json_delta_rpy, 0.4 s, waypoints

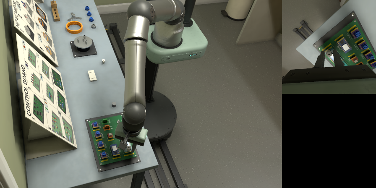R 572 -358 49, 0 0 -100, -55 -83 0, 25. Base. Camera 1128 -618 1087, -59 29 -76, 31 94 11

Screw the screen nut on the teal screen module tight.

{"arm": {"position": {"x": 0.0, "y": -0.2, "z": -0.2}, "rotation": {"roll": 0.0, "pitch": -0.1, "yaw": -0.3}, "grip": 0.10}, "base": {"forward": -0.4, "left": 0.0, "turn_left": 0.0}}
